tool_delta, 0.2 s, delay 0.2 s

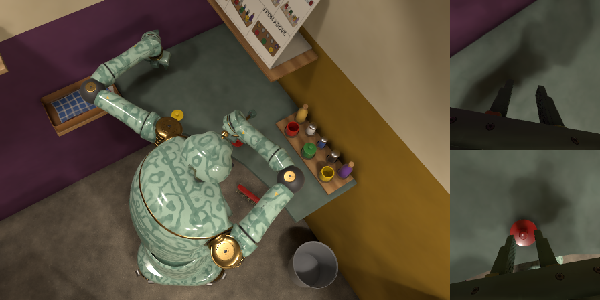R 104 1395 679, 13 97 19, 83 0 -56, 31. L -238 1369 1016, 5 97 24, 97 1 -24, 37. Base. Camera 1451, 3 91 41, 100 -3 0

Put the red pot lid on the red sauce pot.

R497497523500501500497 L500500500 B500500500
